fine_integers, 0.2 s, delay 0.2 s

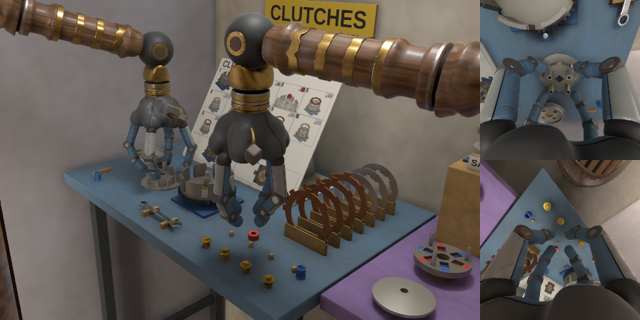R 475 1 933, 0 0 -100, 21 98 0, 34, tips 0 -27 179, 27 0 179, 0 27 179, -27 0 179. L 681 369 866, 0 0 -100, -92 -39 0, 77, tips 0 48 179, 49 0 179, 0 -49 179, -49 0 179. Base. Camera -146 -354 1307, 80 48 -36, 52 -86 1
47516,126,93349,-3376,-31210,22,3426,0,-2686,17888,2666,-2,17860,14,2700,17884,-2676,22,17922,68072,36854,86581,-26183,17330,60,7747,0,4840,17875,4851,2,17901,-1,-4867,17903,-4870,1,17901,0,0,0

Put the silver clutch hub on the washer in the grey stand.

47515,122,93343,-3376,-31209,23,3437,0,-2703,17896,2678,-9,17857,-4,2722,17880,-2710,56,17903,68105,36792,86614,-26179,17327,52,5971,0,3807,17875,3782,2,17902,-1,-3798,17904,-3801,1,17902,-2,2,0
